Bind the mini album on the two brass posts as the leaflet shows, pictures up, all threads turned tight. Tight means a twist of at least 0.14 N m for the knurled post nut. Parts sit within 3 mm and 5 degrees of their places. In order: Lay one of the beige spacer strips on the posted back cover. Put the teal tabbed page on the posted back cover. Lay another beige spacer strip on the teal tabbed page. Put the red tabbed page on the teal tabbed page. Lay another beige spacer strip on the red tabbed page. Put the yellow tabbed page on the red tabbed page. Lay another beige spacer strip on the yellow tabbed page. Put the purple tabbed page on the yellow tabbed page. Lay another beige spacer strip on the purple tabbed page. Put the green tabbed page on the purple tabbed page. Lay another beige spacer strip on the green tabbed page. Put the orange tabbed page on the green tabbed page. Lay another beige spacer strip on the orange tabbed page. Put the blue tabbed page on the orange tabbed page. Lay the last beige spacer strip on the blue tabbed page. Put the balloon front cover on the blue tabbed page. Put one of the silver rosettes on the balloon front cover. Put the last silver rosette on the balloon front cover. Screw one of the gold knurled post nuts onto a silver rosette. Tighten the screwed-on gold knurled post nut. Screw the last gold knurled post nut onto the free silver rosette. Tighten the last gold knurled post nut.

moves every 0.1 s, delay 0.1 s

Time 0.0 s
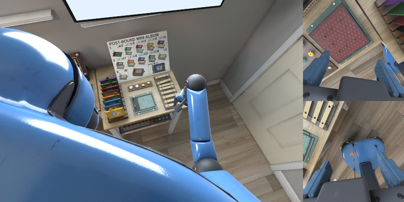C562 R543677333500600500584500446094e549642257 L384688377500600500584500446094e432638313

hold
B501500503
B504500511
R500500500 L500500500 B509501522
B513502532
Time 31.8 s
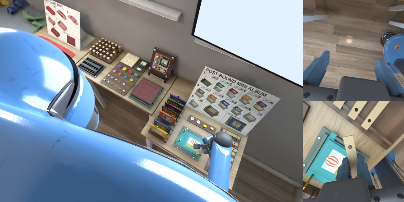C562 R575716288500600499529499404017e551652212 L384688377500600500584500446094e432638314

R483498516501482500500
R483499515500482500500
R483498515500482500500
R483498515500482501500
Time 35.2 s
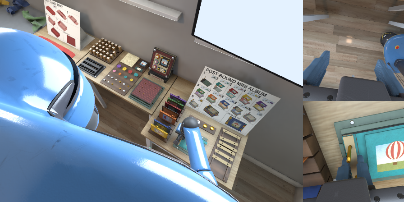C562 R547731311500600500585500447018e551651233 L384688377500600500584500446094e432638313

R501498500
R501492500
R500484500
R500470500
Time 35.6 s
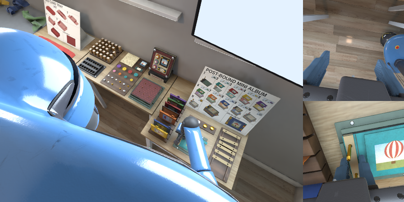C562 R547728311500600500585500447023e551651233 L384688377500600500584500446094e432638313

R500459501500499500500
R499461505501493500500
R499467509502486500500
R499472512503483501500
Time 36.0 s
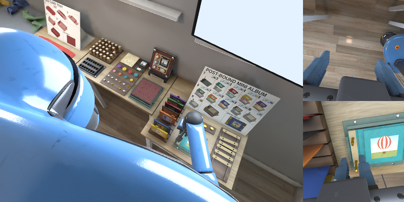C562 R547712312500600502589501454023e551651231 L384688377500600500584500446094e432638314

R499476513503482501500
R500478513503482501500
R500478513503482501500
R499480513503482501500
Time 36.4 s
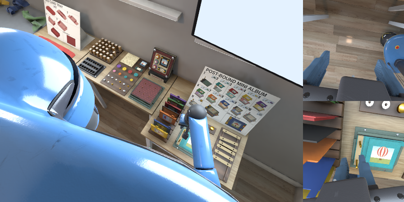C562 R547701318497600506598504480023e551650234 L384688377500600500584500446094e432638313

R498483513503482501500
R499486513504482500500
R499489512504482500500
R499490512503482501500
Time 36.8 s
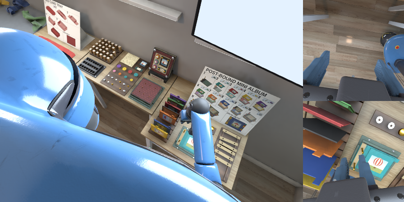C562 R546694324494599510600505508023e552650238 L384688377500600500584500446094e432638314

R499490512503482501500
R499490512503482501500
R498490512503482501500
R498491512504482501500
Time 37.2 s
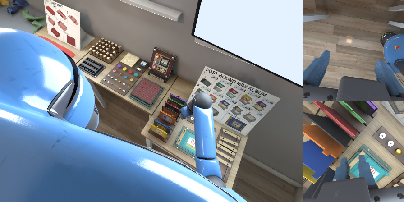C562 R546690329489599513593506536023e552648243 L384688377500600500584500446094e432638314

R499492512504483501500
R499495512503483501500
R499497512503482501500
R499501512504482501500
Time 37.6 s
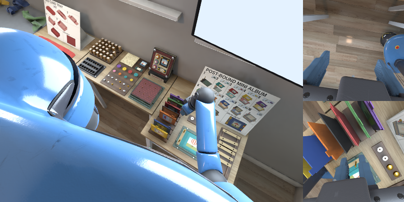C562 R545687335484598514580505560023e553647248 L384688377500600500584500446094e432638314

R499504512504482501500
R498505511503483501500
R498505510503485500500
R499503508503488500500
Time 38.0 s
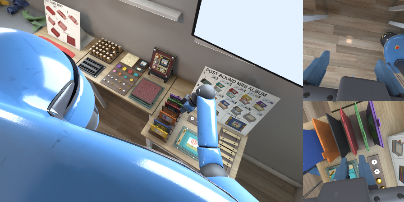C562 R544689340479597514561502579023e554645252 L384688377500600500584500446094e432638313

R500502504502493500500
R500501501501497500500
R500500500
hold
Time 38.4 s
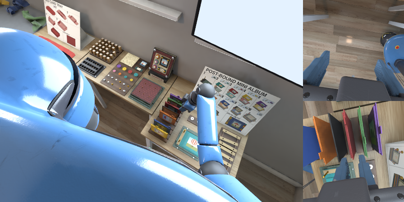C562 R544690342477596514553500585023e554644254 L384688377500600500584500446094e432638314

hold
R498506501
R497513501
R496518502
R494522503
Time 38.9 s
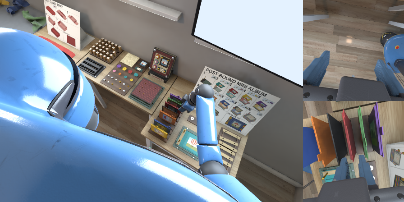C562 R544693342477596514553500585023e554644254 L384688377500600500584500446094e432638314

R495520503
R497515502
R498507501
hold
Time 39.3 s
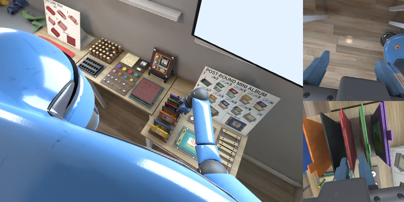C562 R542701343477596514553500585023e553644255 L384688377500600500584500446094e432638313

hold
hold
R500500499500500501477
hold
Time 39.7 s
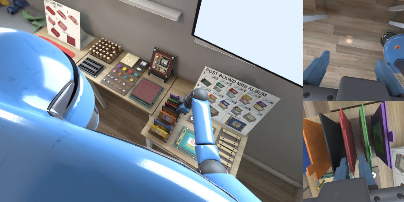C562 R541702343477596514553500585023e553644255 L384688377500600500584500446094e432638314

hold
hold
hold
hold
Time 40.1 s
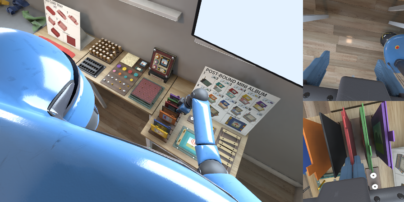C562 R541702343477596514553500585005e553644255 L384688377500600500584500446094e432638313

R500499500
R501492500
R501483500
R502471499
R506463496
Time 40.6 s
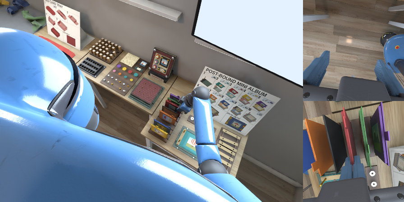C562 R542697343477596514553500585005e553644255 L384688377500600500584500446094e432638313

R520468487
R535479478
R543485473
R545488471
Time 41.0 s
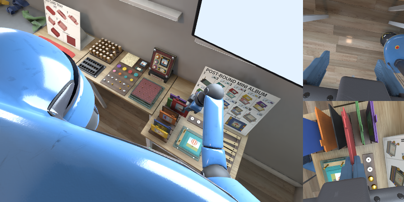C562 R553684336477596515553500585005e556645251 L384688377500600500584500446094e432638313

R544491470499502502500
R539494471498504504500
R523500476497507508500
R508506481496510513500
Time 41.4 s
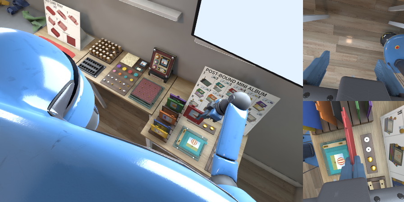C562 R570681324473595514557504582005e561648244 L384688377500600500584500446094e431638314

R501509484496511514500
R499509485497511514500
R498509485497512515500
R499508486496512515500
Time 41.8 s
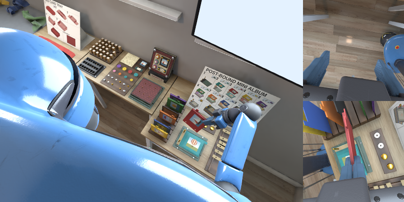C562 R570684317455588516567522571005e562649238 L384688377500600500584500446094e432638313

R499508486496511514500
R499509486497511514500
R499509486497512515500
R500508486497512514500
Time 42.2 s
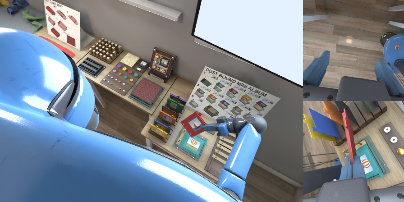C562 R570688311440577521571541557005e562650232 L384688377500600500584500446094e432638313

R500507486496511514500
R500508486496511514500
R500508487497512514500
R500508487497512515500
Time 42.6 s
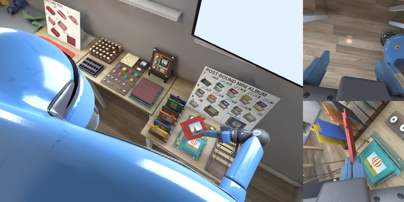C562 R570692305428564529569559541005e561651227 L384688377500600500584500446094e432638314

R500508487497511515500
R500508487496511514500
R501507487496511514500
R501507487497512514500
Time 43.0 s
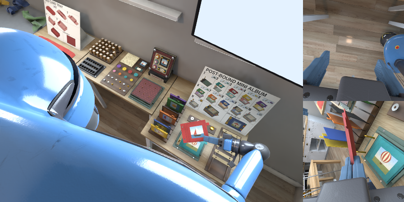C562 R570695299422549539560576526005e559652223 L384688377500600500584500446094e432638314

R501508487497512514500
R502508487496511514500
R502508487496511515500
R502508488497511514500
